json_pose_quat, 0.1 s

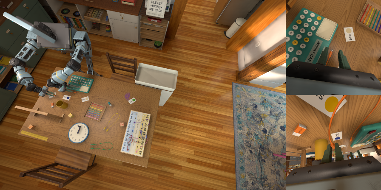R 647 -65 87, 12 69 -71, -99 17 0, 12. L 574 130 100, -2 58 -82, 100 4 0, 32. Base. Camera 1075 943 1417, -35 2 -94, -5 100 4
{"right": {"position": [0.647, -0.065, 0.087], "rotation": [0.291, -0.596, 0.707, 0.246], "gripper": 0.012}, "left": {"position": [0.574, 0.130, 0.100], "rotation": [0.216, -0.661, -0.687, -0.210], "gripper": 0.032}, "base": [0.000, 0.000, 0.000]}

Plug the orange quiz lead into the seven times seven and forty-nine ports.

{"right": {"position": [0.651, -0.091, 0.087], "rotation": [0.290, -0.596, 0.707, 0.246], "gripper": 0.000}, "left": {"position": [0.575, 0.126, 0.066], "rotation": [0.215, -0.661, -0.688, -0.210]}}
